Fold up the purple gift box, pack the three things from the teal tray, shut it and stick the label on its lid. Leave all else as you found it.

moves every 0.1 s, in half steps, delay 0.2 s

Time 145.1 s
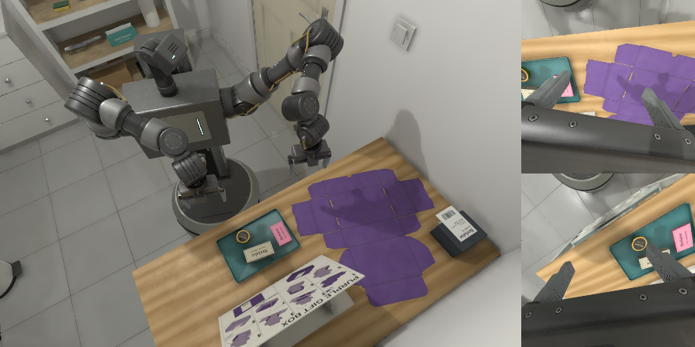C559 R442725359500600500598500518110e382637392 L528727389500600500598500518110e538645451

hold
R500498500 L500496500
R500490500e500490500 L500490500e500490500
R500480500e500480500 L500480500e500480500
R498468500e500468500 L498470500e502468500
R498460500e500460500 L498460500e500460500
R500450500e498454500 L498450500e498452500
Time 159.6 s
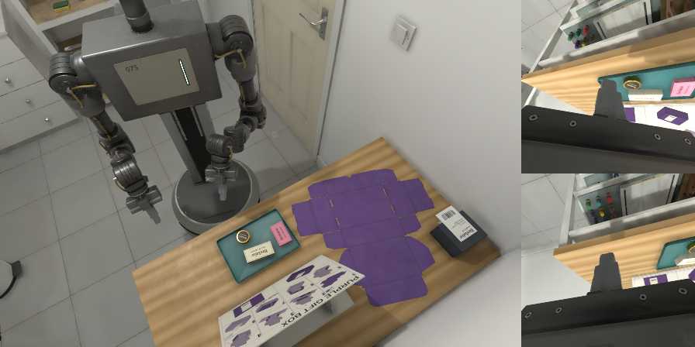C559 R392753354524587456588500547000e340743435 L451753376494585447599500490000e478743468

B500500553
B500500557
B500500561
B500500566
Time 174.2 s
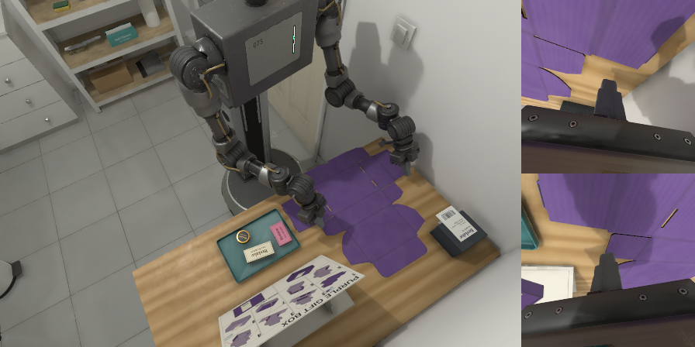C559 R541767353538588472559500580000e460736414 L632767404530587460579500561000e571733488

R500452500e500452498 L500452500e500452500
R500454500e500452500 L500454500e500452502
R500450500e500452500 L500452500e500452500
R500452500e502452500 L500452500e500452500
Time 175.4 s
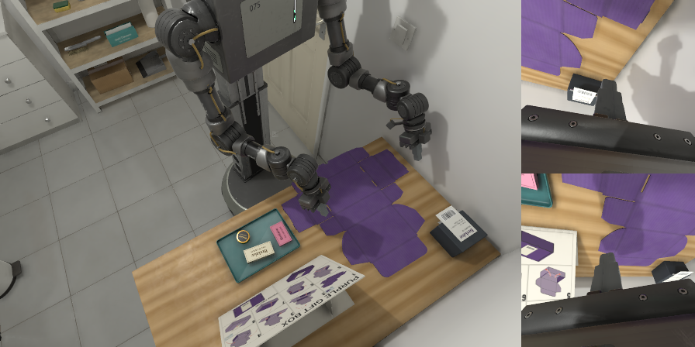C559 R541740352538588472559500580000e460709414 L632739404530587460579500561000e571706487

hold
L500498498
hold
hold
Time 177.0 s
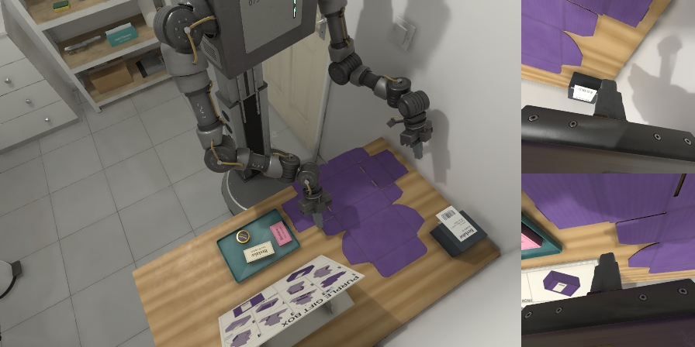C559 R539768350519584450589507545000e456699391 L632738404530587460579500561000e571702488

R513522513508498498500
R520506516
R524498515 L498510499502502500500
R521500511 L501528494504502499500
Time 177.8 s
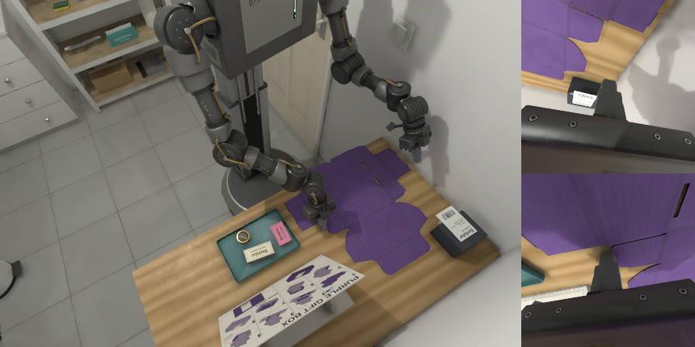C559 R544777353520591463588500547000e463699396 L632743403530587462581498559000e573702488

R514470525506480472500 L498540490504506501500
R546470563510456440540e418522526 L500540490504506501500
R563470594523450451540e458514520 L500542490502506501500
R572462604536458489540e544494504 L500540490502506501500
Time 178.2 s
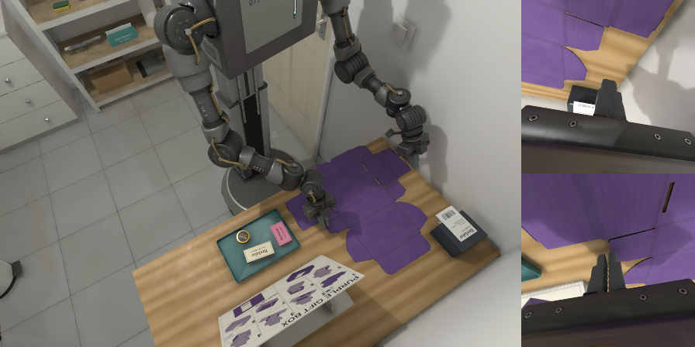C559 R546772356532589467584490554012e460700396 L632751401529588464582496556000e576700488

R585462607539472534539 L500542490502508501500
R589470604529482561537 L504544491503508503500
R580502592500490553500 L504542493501508504500
R560542572470494530500e596464522 L501538494501506504500
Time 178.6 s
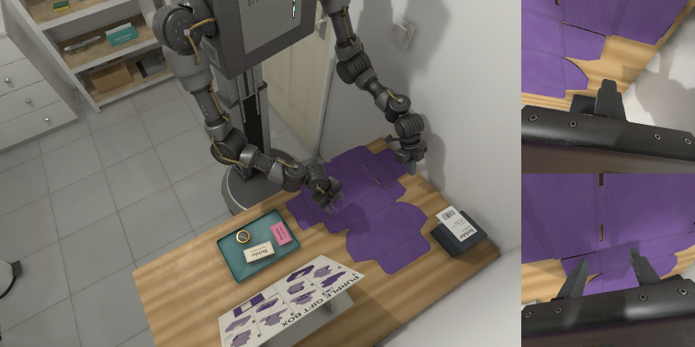C559 R559766375540592495569474567069e463701399 L632759399527589464585495553000e578699485

R532568546459496508500e549484525 L495534497501506504500
R515552519471496501500 L494532493
R505536503487498499500 L497538497499504504500
R501526498 L501544496
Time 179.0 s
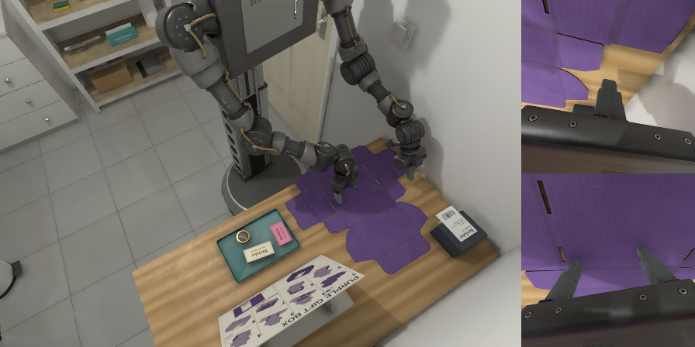C559 R570774387522596481569498572085e485693403 L632766398523590464587497549000e580697482

R502520500 L504538499499502504500
R500518500
hold
hold
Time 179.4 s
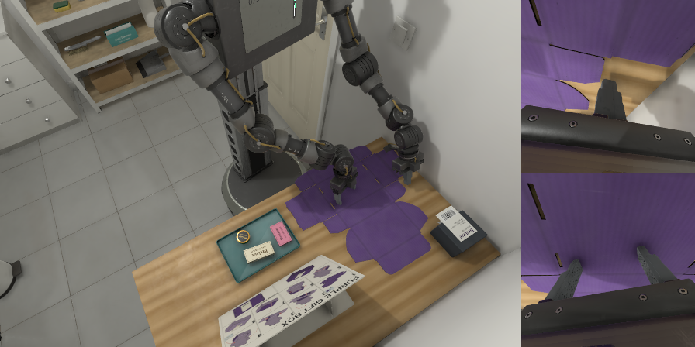C559 R570776387522595479569500572085e488692404 L632774397520591463588500547000e582695478

hold
hold
hold
L503504497
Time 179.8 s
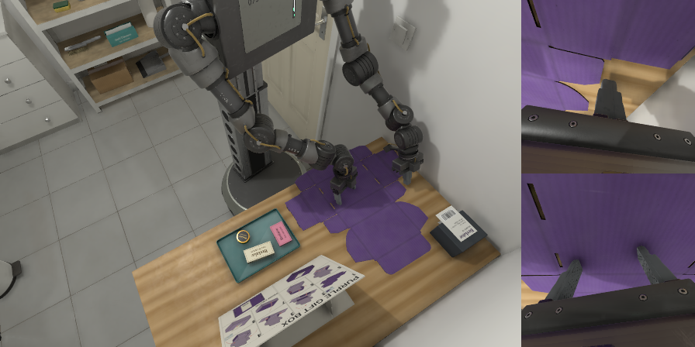C559 R570776387522595479569500572085e488692404 L632774397520591463588500547000e582695477

hold
L505504497
hold
hold
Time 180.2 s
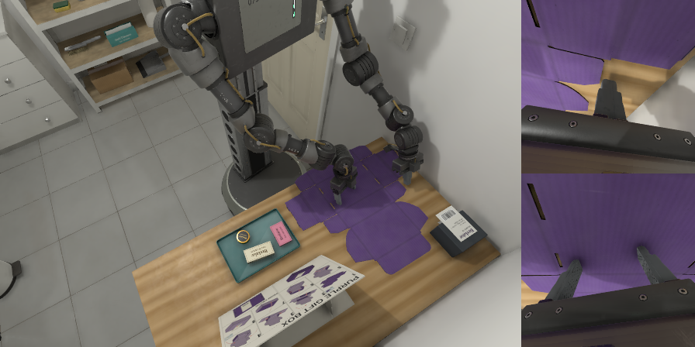C559 R570776387522595479569500572085e488692404 L632774397520591463588500547000e582695477

hold
L502514500
L500522500
L493520496
L487510491
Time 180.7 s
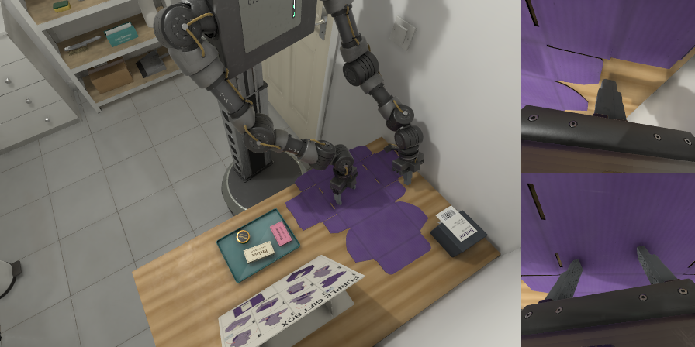C559 R570776387522595479569500572085e488692404 L632774397520590463588500547000e583694477

hold
L495500495
R500518500 L493490496
L492476494
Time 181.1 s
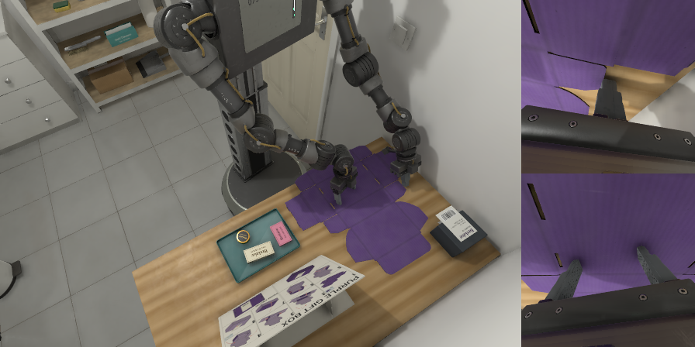C559 R570776387522595479569500572085e488692404 L631777397521590463588499548000e582694476

L485462489
L476450485
L461446476
L446448470
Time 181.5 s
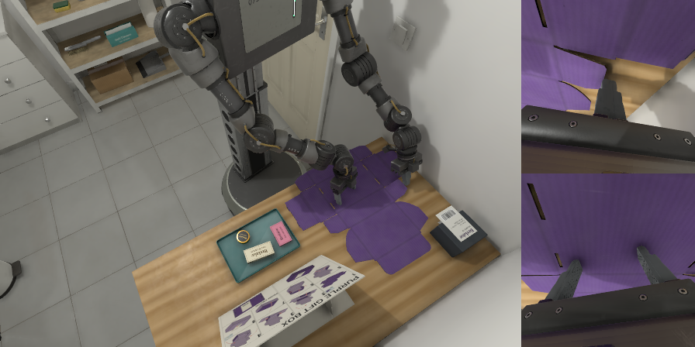C559 R570776387522595479569500572085e488692404 L631772396521591463588499548000e581696478

L426462458495502512500
L410482450491502521500
L403514445485500530500
L410544450484500535500
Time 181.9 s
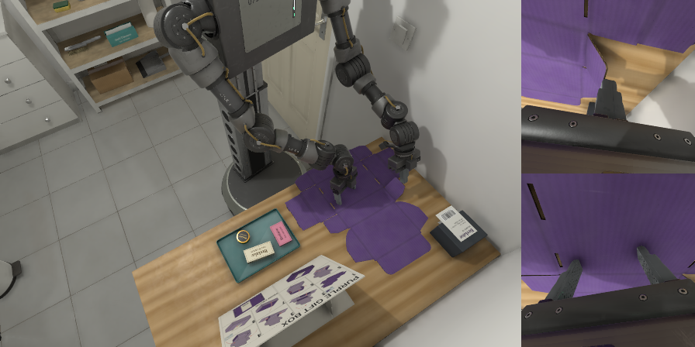C559 R570776387522595478569500572085e488692404 L622761392520590462588501548000e575698479

L433572460482500535500
L457584473485500530500
L478568487490500519500
L493532496498500507500
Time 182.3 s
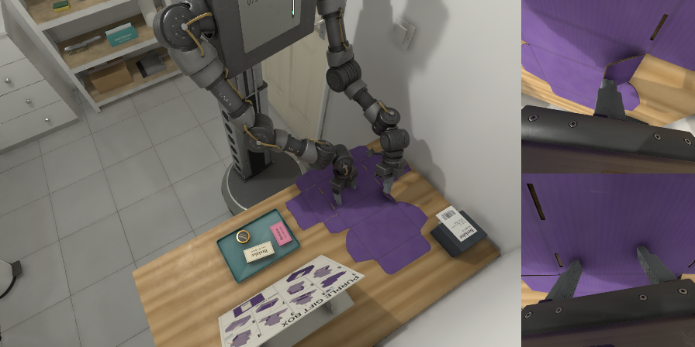C559 R570776387523595478569500572085e488692404 L605766382502588452586523546000e567698472

L512476505509500486500
L530430515518500471500
L554410526521500460500
L569420541521500460500
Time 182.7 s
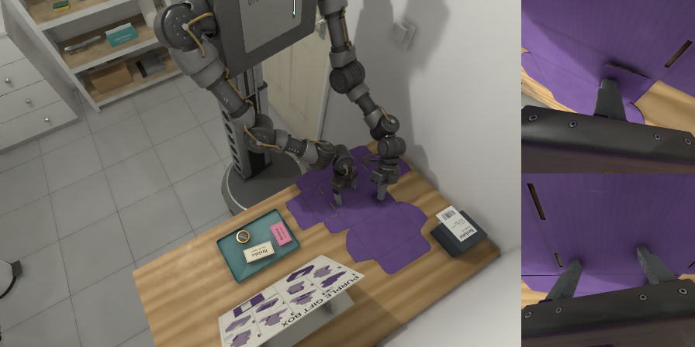C559 R570776387522595479569500572085e488692404 L603772381497587450584529545000e569697470

L568454570516500472500
L558482597509500486500
L537508619502498493500
L518522625
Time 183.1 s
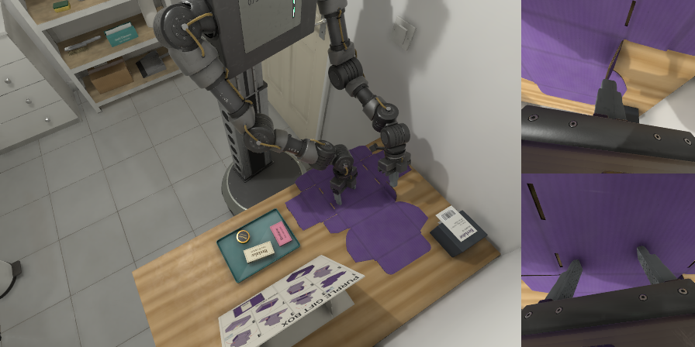C559 R570776387522595479569500572085e488692404 L613757389518590461588502547000e570700479

L495536625
L482540622502500500500
L473544618
L472548616
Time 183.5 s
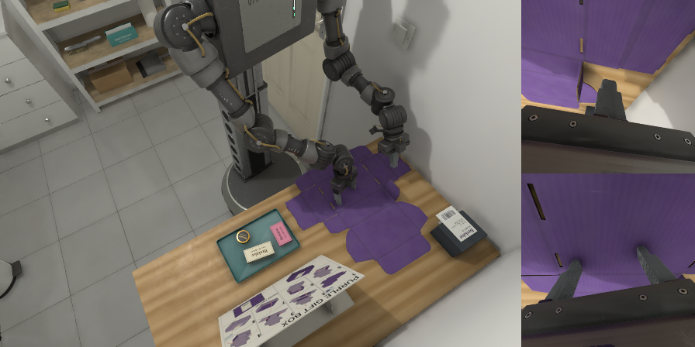C559 R570776387522595479569500572085e488692404 L617760412522590462588499548000e566705498

L471558610500500502500
L471564595499500504500
L478558561
L489540523500500502500
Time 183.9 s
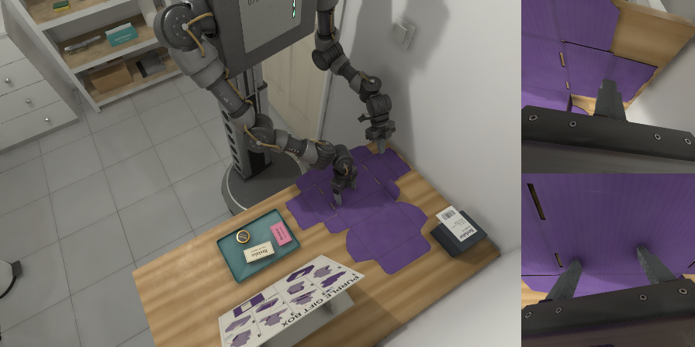C559 R570776387522595479569500572085e488692404 L611768434522590463588498548000e557706517

L491520496
L487510491
L490504492
L495500495
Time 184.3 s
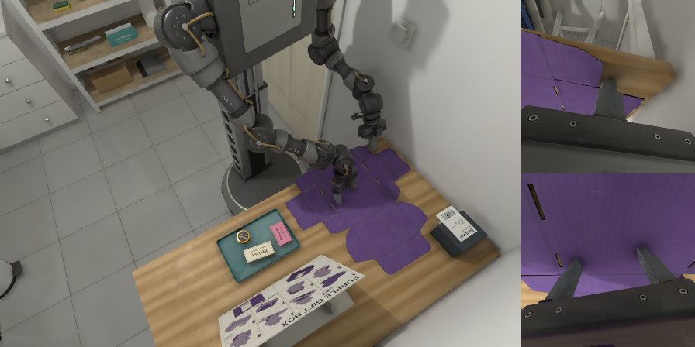C559 R570776387522595479569500572085e488692404 L608777442520590462588500548000e554706523

L493490496
L492476494
L485460489
L478448485
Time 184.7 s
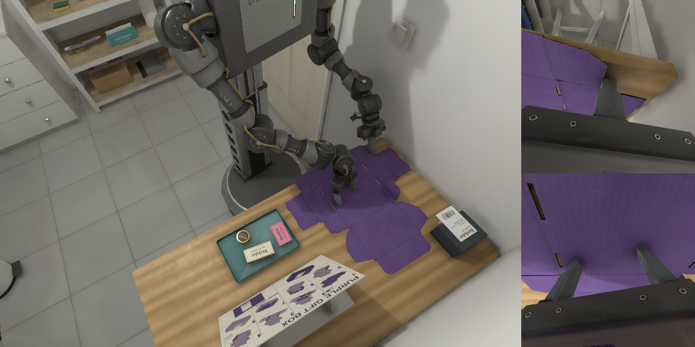C559 R570776387522595479569500572085e488692404 L607776442521590463588499548000e554706523

L461444476
L447446467499502502500
L425460454494502510500
L409480446490502519500
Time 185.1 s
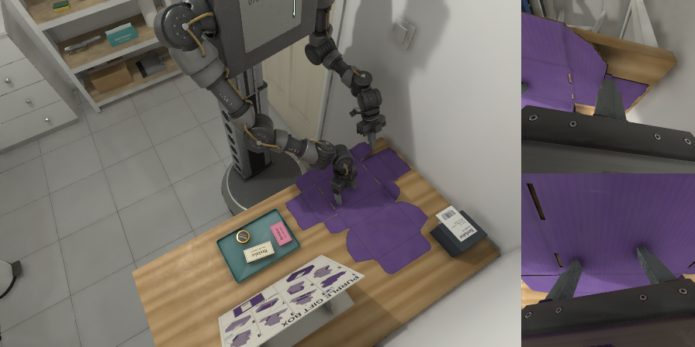C559 R570776387522595479569500573085e488692404 L604766440521591463588499548000e551706523

L404512443485500530500
L413538447482500535500
L433562459482500535500
L452572472483502531500
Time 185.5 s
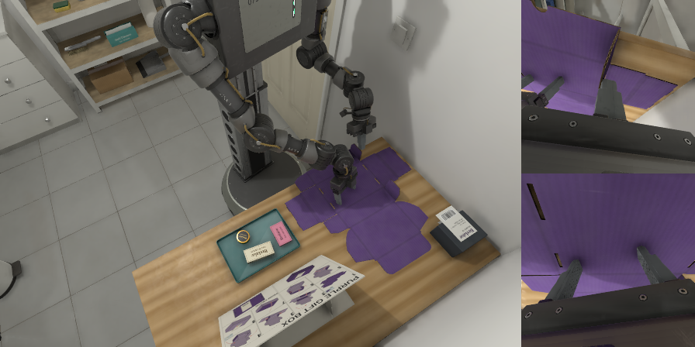C559 R570776387523595479569500573085e488692404 L588761432512590458587510547000e541707518

L478560485490500519500
L495532495497500505500
L514478505509500486500
R500514498 L532430515518500471500
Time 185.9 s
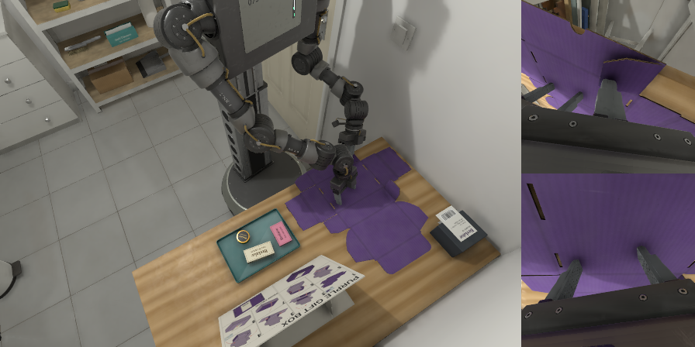C559 R570776387522595479569500573085e488692404 L578773426495586449583532545000e537707510

R500490498 L556408526522500462500
R494468499500504500479 L564420526522502462525
R462458505498510500500 L541448482523508476500
R421470513496518501460 L505474425523514494540
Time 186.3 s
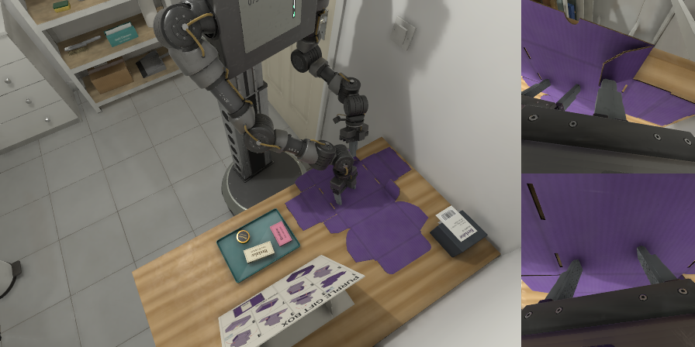C559 R570776387522595479569500573085e488692404 L583764428508590456587515547000e537707515

R391484516494522499460 L483492385524516505540
R383486511493524498460 L480504375524520507540
R384486513493524496469 L493526384522528505540
R387488517492524494461 L508550397518536506537
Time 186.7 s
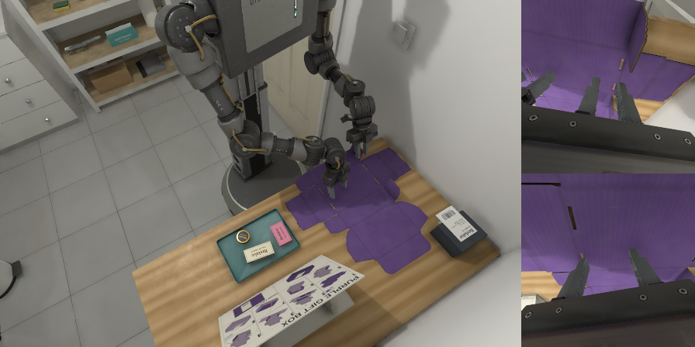C559 R559770389520595474575502566054e472699403 L587757419513594469591501541033e550708507

R390494520492524492500 L513580425511532504500
R390504520492522492500 L511598450505522503500
R395528519494516493500 L506584480
R408548518e448488465 L503554495
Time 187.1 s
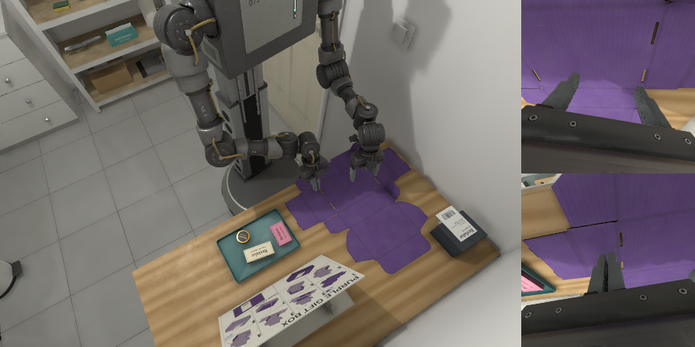C559 R538767392520592467585501553000e452702397 L587765398505598479597499523085e560703482

R442542514 L500532502
L499524504
R499504502
L501522504
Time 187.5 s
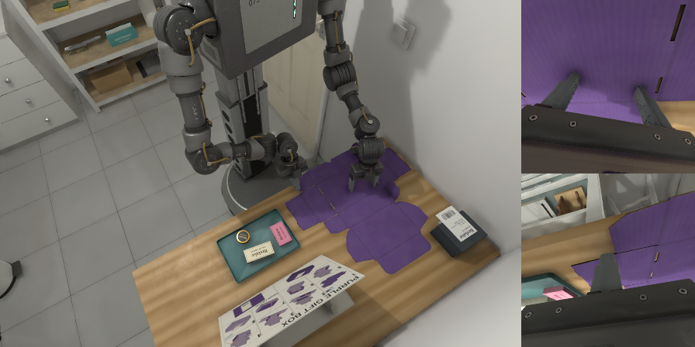C559 R520774395520591463588500547000e441699390 L588777396504598480598500518085e564701478

hold
hold
hold
hold
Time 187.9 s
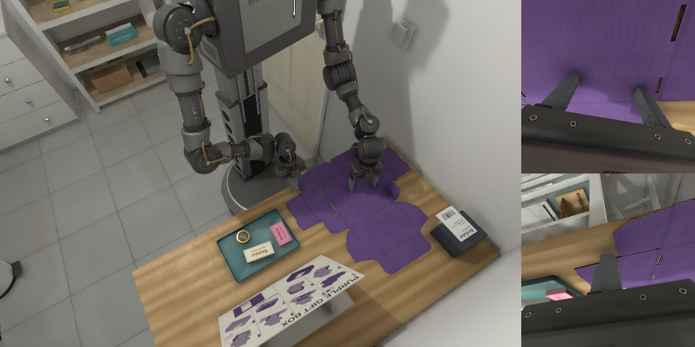C559 R520774395520591463588500547000e441700390 L588777396504598479598500518085e564701477

hold
R505502497
hold
R505502497
hold
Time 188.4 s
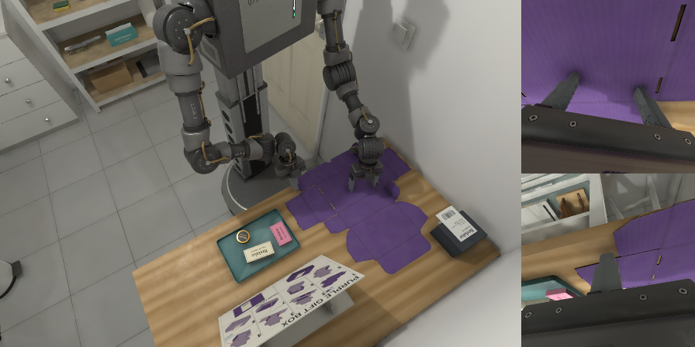C559 R520774395520591463588500547000e441700390 L588777396504598479598500518085e564701477

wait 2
R503512497
R506520499500498500500
R511518504
R518506506
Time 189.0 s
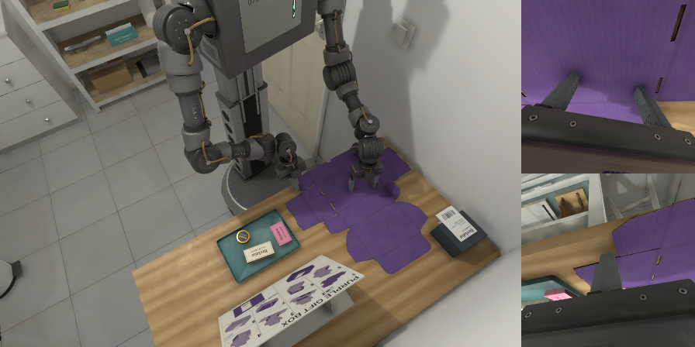C559 R520774395520591463588500547000e441700390 L588777396504598479598500518085e564701477

R515502505
R513498503
R513488503
R513474503
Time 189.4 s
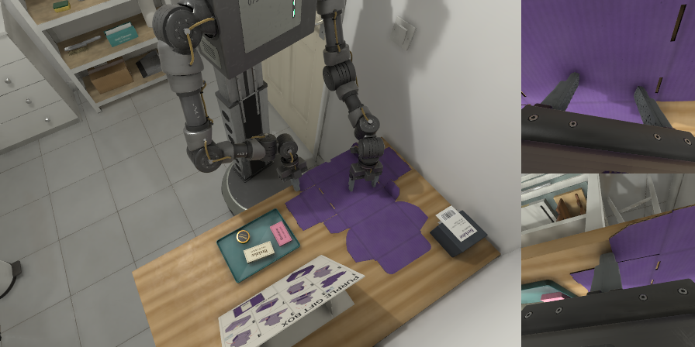C559 R522777396520591463588500548000e443700392 L588777396504598479598500518085e564701477

R520456506
R527446510 L499522502500500500500
R543440518
R560444527
